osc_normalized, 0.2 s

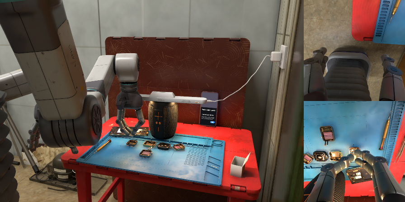R 593 -237 59, 0 -1 -100, 1 100 -1, 0, tips 0 -9 145, 12 8 146, -12 8 146. L 411 -51 60, -1 0 -100, 0 -100 0, 126, tips 0 75 145, 12 -74 147, -12 -74 147. Camera -197 -550 419, 92 27 -28, 28 -96 0

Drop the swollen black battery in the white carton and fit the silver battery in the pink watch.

[0.006, -0.003, -0.014, 0.000, 0.000, 0.000, 1.00, 0.000, 0.000, 0.000, 0.000, 0.000, 0.000, 0.000, 0.000, 0.000, 0.000, 0.000, 0.000, 0.000, 0.000, 0.000, -1.00, 0.000, 0.000, 0.000, 0.000, 0.000, 0.000, 0.000, 0.000, 0.000]
